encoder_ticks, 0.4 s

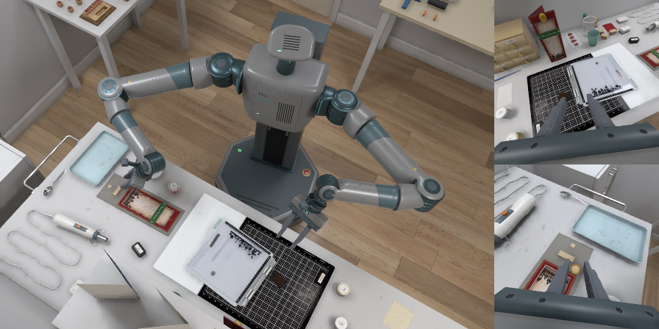R joints 78 63 -89 119 -124 109 133, 530 -489 43, 10 -56 -82, -98 -18 0, 34. L joints 92 58 -84 134 -114 71 54, 584 200 184, 56 -27 -79, -44 -90 0, 51. Torso joints 607. Base. Camera 1116 172 1676, -45 -12 -88, -34 94 4
2932,2762,1040,3404,633,3294,3564,34,3098,2709,1095,3569,755,2858,2660,51,607,0,0,2048

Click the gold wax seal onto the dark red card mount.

2914,2757,1034,3396,617,3279,3569,34,3098,2709,1095,3569,755,2857,2660,51,607,0,0,2048
